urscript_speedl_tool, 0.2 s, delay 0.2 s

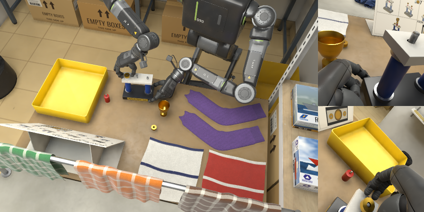R -138 1022 823, 0 100 0, -100 0 0, 31, tips 15 23 124, 24 69 125, 5 69 125, -10 40 61, -22 40 55. L -25 1156 813, -76 64 8, 10 0 99, 50, tips 15 -3 125, 16 -91 125, 6 -45 62, -10 -43 56, -22 -42 51. Base. Camera 1173, 1 84 54, 100 -1 0

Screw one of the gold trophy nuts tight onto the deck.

speedl(in_tool([0.001, 0.004, 0.001, 0.00, 0.00, -0.99]), a=5) # right
rq_move(175) # right
set_thumb([0.000, 0.000, 0.000]) # right
set_index([0.000, 0.000, 0.000]) # right
set_middle([0.005, 0.000, 0.000]) # right
set_ring([0.000, 0.000, 0.006]) # right
set_little([0.000, 0.000, 0.000]) # right
speedl(in_tool([0.000, 0.000, 0.000, 0.00, 0.00, 0.00]), a=5) # left
rq_move(162) # left
set_thumb([0.000, 0.000, 0.000]) # left
set_index([0.000, 0.000, 0.000]) # left
set_middle([0.000, 0.000, 0.000]) # left
set_ring([0.000, 0.000, 0.000]) # left
set_little([0.000, 0.000, 0.000]) # left
set_base([0.000, 0.000, 0.00])
